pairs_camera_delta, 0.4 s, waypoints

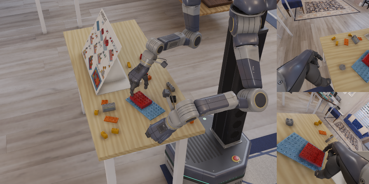R 3 -8 1627, 2 76 65, -79 42 -45, 47, tips 15 4 124, 15 89 125, 6 43 71, -10 41 61, -22 39 56. L 81 160 1336, 9 25 96, 88 -48 4, 47, tips 15 -4 124, 15 -89 125, 6 -43 74, -10 -40 66, -21 -39 60. Base. Camera 1111, -2 -75 -66

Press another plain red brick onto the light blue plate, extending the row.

R: position x=+23 y=-6 z=+17 rotation rx=+0.0 ry=+0.1 rz=-0.2 grip=+1 thumb thumb_x=+0 thumb_y=+0 thumb_z=+0 index index_x=+0 index_y=-1 index_z=+0 middle middle_x=+0 middle_y=+0 middle_z=+3 ring ring_x=-1 ring_y=+0 ring_z=+4 little little_x=+0 little_y=+0 little_z=+4 | L: position x=+0 y=-1 z=+0 grip=-1 thumb thumb_x=-1 thumb_y=+0 thumb_z=+0 index index_x=+1 index_y=+1 index_z=+0 middle middle_x=+0 middle_y=+0 middle_z=+0 ring ring_x=+0 ring_y=+0 ring_z=+0 little little_x=+0 little_y=+0 little_z=-1 | base forward=+0 left=+0 turn_left=+0.0
